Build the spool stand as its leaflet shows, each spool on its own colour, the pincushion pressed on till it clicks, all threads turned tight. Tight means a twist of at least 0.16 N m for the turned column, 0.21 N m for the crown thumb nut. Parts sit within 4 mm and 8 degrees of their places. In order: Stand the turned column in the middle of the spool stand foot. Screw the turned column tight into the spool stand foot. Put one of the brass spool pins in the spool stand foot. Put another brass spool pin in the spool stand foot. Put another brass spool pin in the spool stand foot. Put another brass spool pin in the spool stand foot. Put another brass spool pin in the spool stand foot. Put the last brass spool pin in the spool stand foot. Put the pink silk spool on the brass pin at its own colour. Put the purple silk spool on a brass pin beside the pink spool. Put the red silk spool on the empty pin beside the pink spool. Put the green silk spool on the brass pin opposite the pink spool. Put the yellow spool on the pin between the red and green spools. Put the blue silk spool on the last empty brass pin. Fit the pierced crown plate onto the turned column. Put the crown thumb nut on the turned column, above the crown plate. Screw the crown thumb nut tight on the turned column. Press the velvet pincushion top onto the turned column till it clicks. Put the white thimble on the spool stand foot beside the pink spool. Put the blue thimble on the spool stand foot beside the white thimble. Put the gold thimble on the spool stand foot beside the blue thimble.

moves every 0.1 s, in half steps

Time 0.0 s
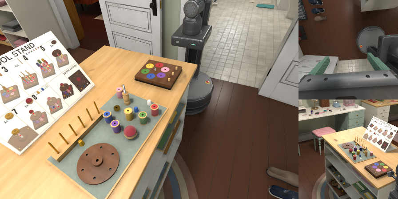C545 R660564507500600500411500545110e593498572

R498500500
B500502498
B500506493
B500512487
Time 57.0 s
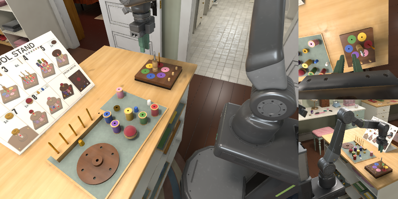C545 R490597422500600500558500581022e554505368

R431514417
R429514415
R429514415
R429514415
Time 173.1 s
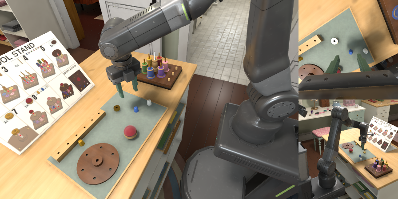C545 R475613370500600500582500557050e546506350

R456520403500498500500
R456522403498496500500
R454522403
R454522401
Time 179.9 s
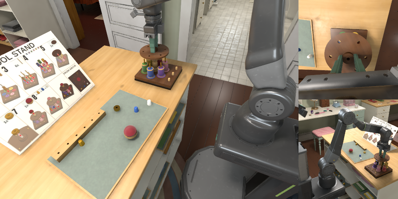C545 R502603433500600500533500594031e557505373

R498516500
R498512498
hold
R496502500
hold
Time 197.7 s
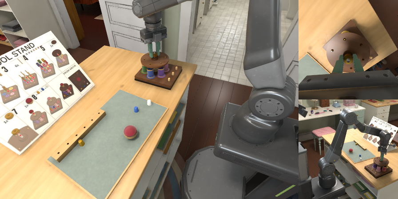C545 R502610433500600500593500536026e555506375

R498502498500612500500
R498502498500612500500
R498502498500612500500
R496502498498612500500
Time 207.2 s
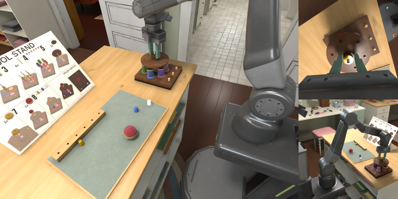C545 R502610433500600500573500432036e555506375

R496502498500388500500
R496504500500388500500
R498502500500388500500
R498504500500388500500
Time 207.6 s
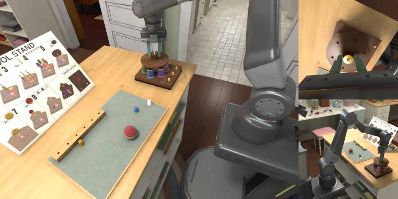C545 R502610433500600500599500510036e555506375

R498504500500388500500
R496504500500388500500
R496502498500388500500
R496502498500388500500
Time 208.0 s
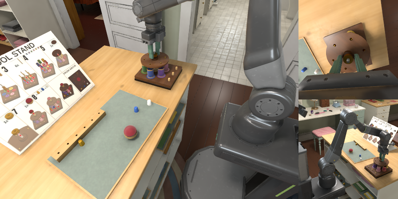C545 R502610433500600500559501581036e555506375

R496502500500388500500
R496504500500388498500
R498504500500388500500
R498502498500388500500
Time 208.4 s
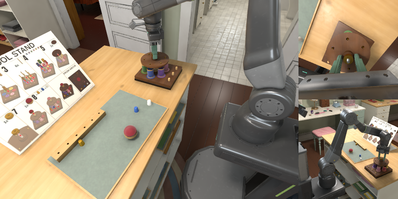C545 R502610433500600499478501598036e554506375

R498502500502388500500
R496502500500388500500
R496502500500388500500
R498504500500388500500
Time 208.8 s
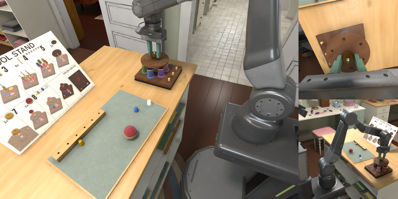C545 R502610433500600500413500549036e554506375

R498504498500388500500
R496502498500388500500
R496502500500394500486
R498502500500434500500
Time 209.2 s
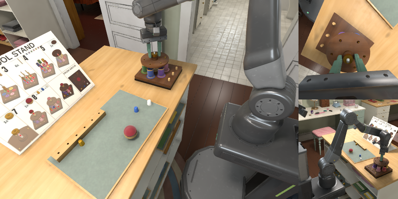C545 R502610433500600500405500468036e554506375

R498504500500478500500
hold
R496504500500500500500
hold
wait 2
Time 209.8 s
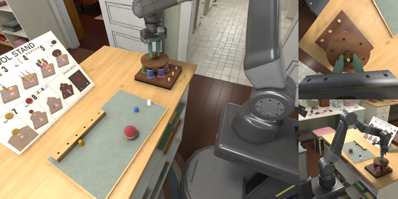C545 R502610433500600500409500459026e554506375

R496504500500546500500
R498504500500594500500
R498504500500612500500
R498504500500612500500
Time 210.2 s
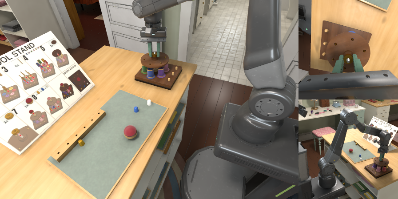C545 R502610433500600500403500524026e555506375

R498504500500612498500
R498504500500612498500
R498504500500612498500
R498504500500612498500
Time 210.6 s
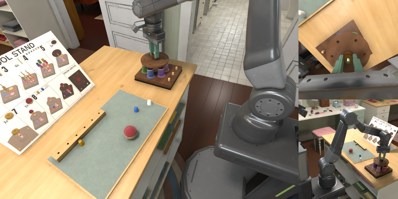C545 R502610433500600500463500593026e554506375

R498504500500612498500
R498504500500612500500
R498504498500612500500
R498504498500612498500
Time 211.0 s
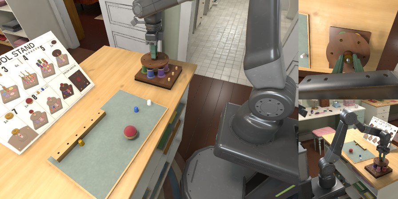C545 R502610433500600500535500594026e555506375

R498504500500612498500
R498504500500612500500
R498504500500614500500
R498504498500614500500
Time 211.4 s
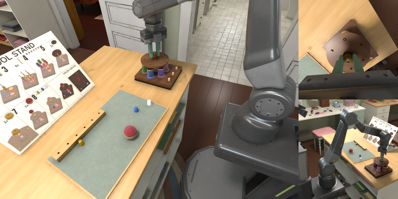C545 R502610433500600500593500536026e555506375

R498504498500612500500
R498504498500612500500
R498504498498612500500
R496504498498612500500
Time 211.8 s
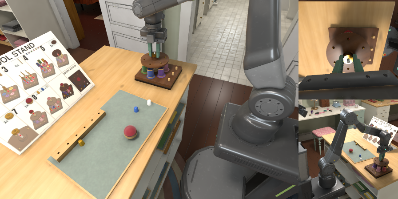C545 R502610433500600500589500454026e555506375

R496504498500612498500
R496504500500612498500
R498504500500612500500
R498504500500612500500
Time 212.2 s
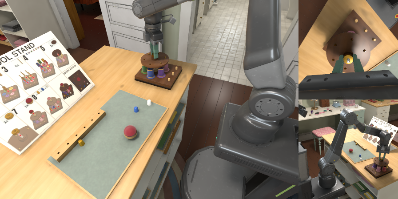C545 R502610433500600500525500403026e554506375

R496504500500612500500
R496504498500604500500
R496504498500566500500
R496504500500524500500
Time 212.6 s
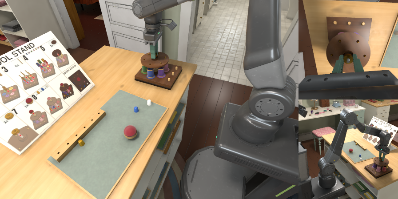C545 R502610433500600500465500406026e554506375

hold
hold
R496504500500500500510
hold
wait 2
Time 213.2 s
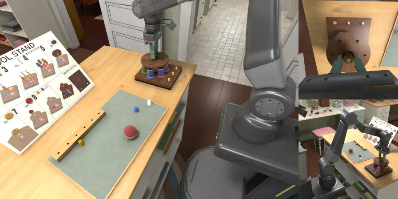C545 R502610433500600500464500407036e554506375

hold
R498502498
R498502498500474500500
R498502500500430500500
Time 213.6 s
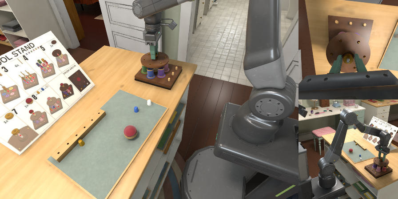C545 R502610433500600500479500402036e554506375

R496502500500400500500
R496502500500390500500
R496504498500388500500
R498504500500386500500
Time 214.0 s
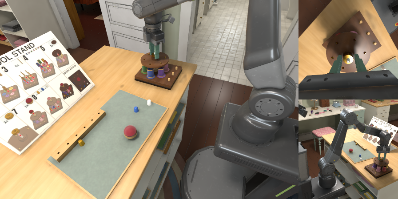C545 R502610433500600500557500418036e554506375

R498504500500386500500
R498502500500388500500
R496502498500388500500
R496502498500388500500
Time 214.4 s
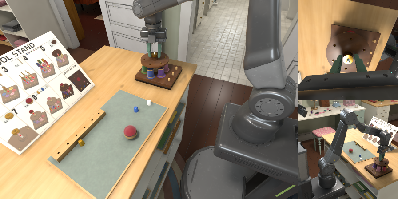C545 R502610433500600500599500489036e555506375

R496504500500388498500
R498504500500388498500
R498504500500388500500
R498502500500388500500
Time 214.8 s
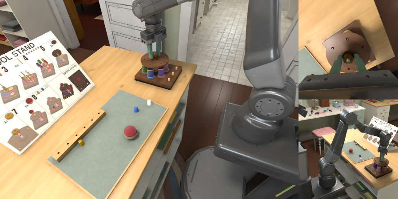C545 R502610433500600500574500567036e554506375

R496502500500388500500
R496502498500388500500
R496502500500388500500
R496502500500388500500
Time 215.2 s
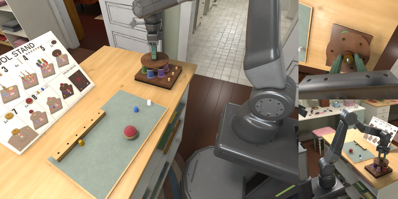C545 R502610433500600500499500600036e554506375

R498504500500388500500
R498504498500388500500
R498502498500388500500
R496502500500388500500
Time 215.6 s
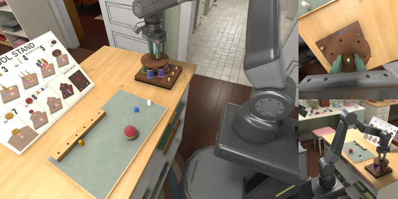C545 R502610433500600500424500566036e554506375

R496504500500388500500
R496504500500388500500
R498502500500388500500
R498502500500388500500
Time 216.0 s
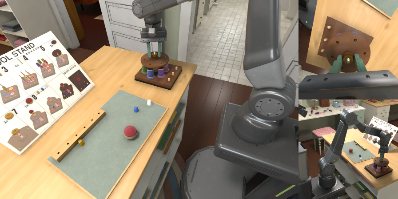C545 R502610433500600500401500487036e554506375

R496502500500412500492
R496504498500458500500
hold
hold
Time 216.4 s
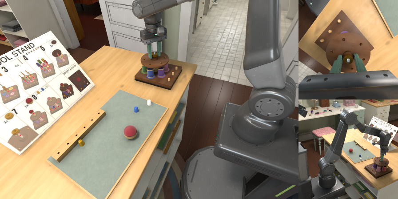C545 R502610433500600500409500459027e554506375

R498502500500500500500
R498502500500500500492
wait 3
R496502500500500500492
hold
hold
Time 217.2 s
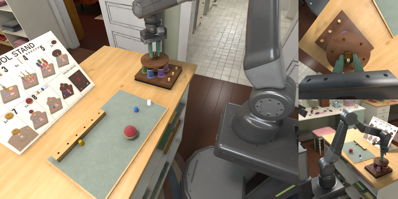C545 R502610433500600500409500459025e554506375

R496502500500546500500
R496502500500592500500
R498502500500608500500
R498502500500608500500
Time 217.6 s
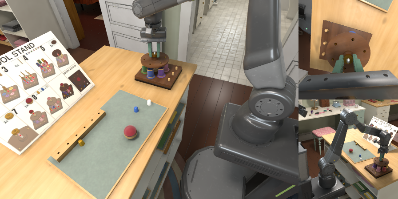C545 R502610433500600499402500522025e554506375

R498502500500608498500
R498502500500608498500
R498502500500610498500
R498502500500610498500
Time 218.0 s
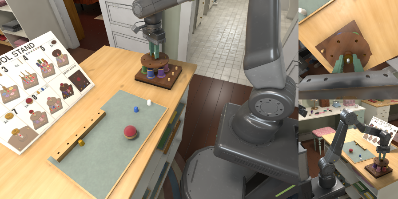C545 R502610433500600500450500586025e554506375

R498502500500610498500
R498504500500608498500
R498504500500608498500
R498504498500610498500
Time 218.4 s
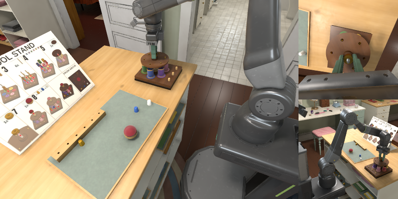C545 R502610433500600500529500596025e554506375

R498504498500610498500
R498504498500608498500
R498504498498608500500
R498504498498610500500
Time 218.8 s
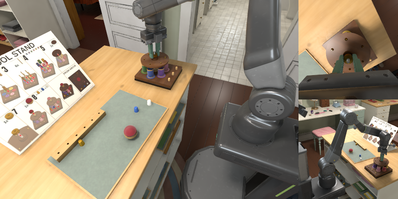C545 R502611433500600500590500544025e554506375

R498504498498610498500
R498504498500610500500
R498504498500610500500
R498504498498608500500
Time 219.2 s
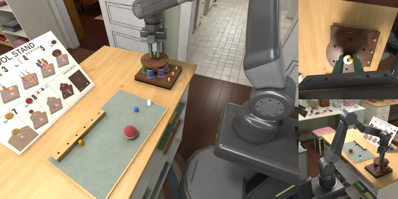C545 R502611433500600500590500455025e554506375

R496504498498608500500
R496504498500602500500
R496504498500566500500
R498504500500526500500
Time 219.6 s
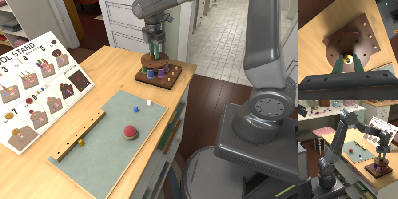C545 R502611433500600500559500419026e554506375

hold
hold
R498504500500502498510
R498504500500502498509
hold
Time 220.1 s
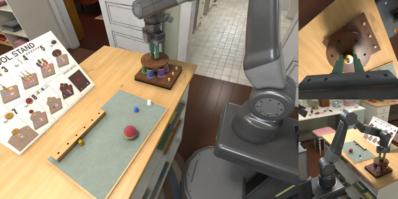C545 R502611433500600500558500419026e554506375

hold
hold
hold
R496492500
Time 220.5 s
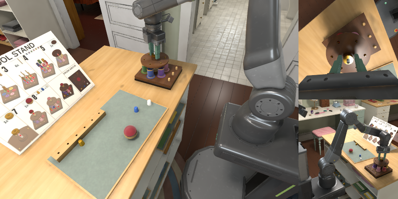C545 R502611433500600500558500418035e554506375

R496474498
R496450498
R496426496500496500500
R491430477500488500529
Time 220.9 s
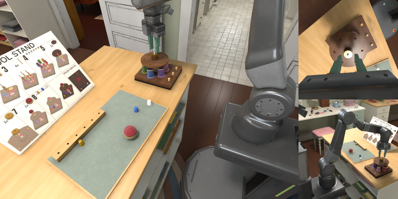C545 R502600433500600500559500419035e558504372

R482460443500480500500
R471494416500476498500
R470518406498474498500
R472532408498474500500
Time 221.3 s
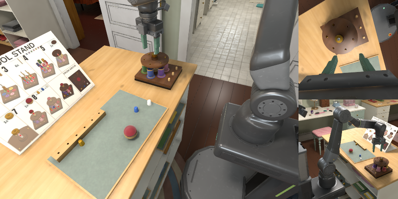C545 R498596417501600500572500430064e561502365

R472536408500474500500
R472534406500474500500
R472534406498474500500
R472534408498474500500
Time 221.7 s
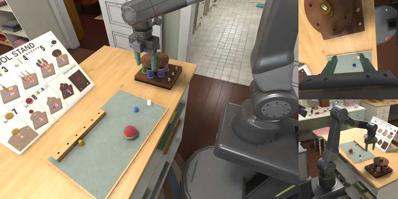C545 R493603397500600500584500446064e560501358

R470534408498474500500
R470534408500474500500
R472534408500474500500
R472534406498474500500
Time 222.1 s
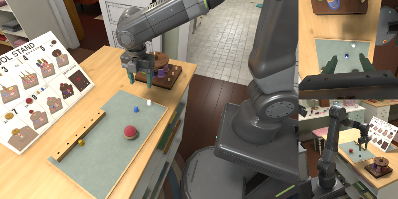C545 R487610377501600501593500463064e557502352

R472534406498472502500
R472534408498472502500
R472534408498474500500
R472534408500476500500
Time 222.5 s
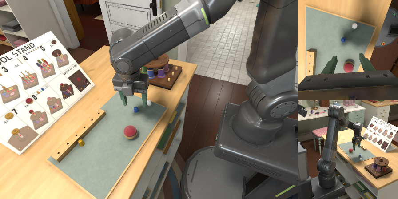C545 R482617357500600500599500483064e551504345

R474532412500476500500
R477526426498478500500
R481518449498484500500
R488512471
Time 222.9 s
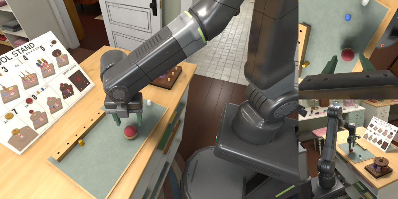C545 R477622341500600500600500499064e546507339

hold
hold
hold
R498518498
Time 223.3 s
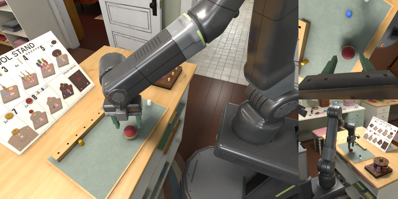C545 R477622340500600500600500499064e545507338

R498532498500498500500
R496544498
R496546500
R498540500
